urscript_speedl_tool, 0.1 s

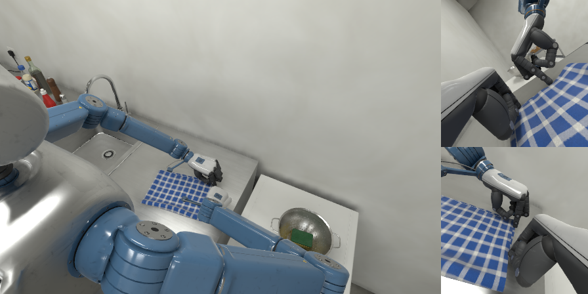R -19 1071 627, -18 98 13, 45 -4 89, 0, tips 30 62 114, 25 66 176, 9 62 106, -14 57 94, -31 55 85. L 6 1071 745, 44 87 -23, -78 50 38, 0, tips 30 -63 114, 24 -68 177, 9 -62 105, -15 -58 94, -31 -55 85. Camera 1149, 2 72 69, 100 -3 0

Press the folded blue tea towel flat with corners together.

speedl(in_tool([-0.005, -0.008, -0.001, 0.00, 0.00, 0.00]), a=5) # right
rq_move(255) # right
set_thumb([0.000, 0.000, 0.000]) # right
set_index([-0.009, 0.008, -0.001]) # right
set_middle([0.000, 0.000, 0.000]) # right
set_ring([0.000, 0.000, 0.000]) # right
set_little([0.000, 0.000, 0.000]) # right
speedl(in_tool([0.000, 0.000, 0.000, 0.00, 0.00, 0.00]), a=5) # left
rq_move(254) # left
set_thumb([0.000, 0.000, 0.000]) # left
set_index([0.000, 0.000, 0.000]) # left
set_middle([0.000, 0.000, 0.000]) # left
set_ring([0.000, 0.000, 0.000]) # left
set_little([0.000, 0.000, 0.000]) # left
